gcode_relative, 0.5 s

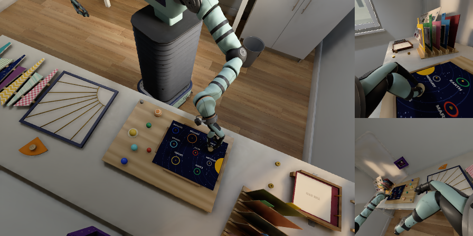R 394 -40 329, -45 86 -24, 88 38 -28, 81, tips 13 -10 103, 18 89 104, 3 90 105. L 405 696 61, 53 24 -81, 40 -91 0, 3, tips 13 -29 104, 13 -51 105, 5 -37 53. Base. Camera 708 705 807, -35 -25 -90, -69 72 7

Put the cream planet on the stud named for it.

T2 G91 G1 X-3.3 Y0.4 Z-2.2 A0.0 B0.0 C0.0 S3.3
T2 M100 (thumb) -0.7 5.6 1.0
T2 M100 (index) 0.0 -0.3 1.2
T2 M100 (middle) 0.0 1.1 7.9
